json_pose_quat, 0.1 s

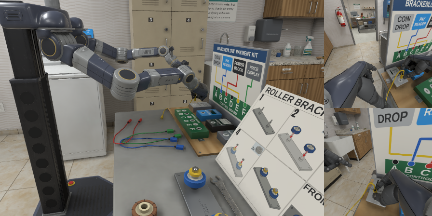R 696 -75 90, -1 64 -77, 100 -1 -1, 1, tips 14 35 125, 16 57 126, 7 45 65, -10 42 57, -22 42 52. L 682 55 140, -6 -57 -82, -100 10 0, 72, tips 15 12 123, 15 -106 124, 6 -44 75, -10 -40 66, -21 -39 60. Base. Camera 295 -1095 426, 19 92 -35, 98 -21 0
{"right": {"position": [0.696, -0.075, 0.090], "rotation": [0.243, -0.669, -0.662, -0.236], "gripper": 0.001, "thumb": [0.014, 0.035, 0.125], "index": [0.016, 0.057, 0.126], "middle": [0.007, 0.045, 0.065], "ring": [-0.010, 0.042, 0.057], "little": [-0.022, 0.042, 0.052]}, "left": {"position": [0.682, 0.055, 0.140], "rotation": [0.223, 0.642, -0.706, 0.201], "gripper": 0.072, "thumb": [0.015, 0.012, 0.123], "index": [0.015, -0.106, 0.124], "middle": [0.006, -0.044, 0.075], "ring": [-0.010, -0.040, 0.066], "little": [-0.021, -0.039, 0.060]}, "base": [0.000, 0.000, 0.000]}

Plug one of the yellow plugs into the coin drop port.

{"right": {"position": [0.695, -0.076, 0.083], "rotation": [0.244, -0.669, -0.662, -0.236], "gripper": 0.000, "thumb": [0.016, 0.045, 0.123], "index": [0.017, 0.048, 0.123], "ring": [-0.011, 0.042, 0.057]}, "left": {"index": [0.016, -0.106, 0.124], "middle": [0.006, -0.043, 0.075]}}
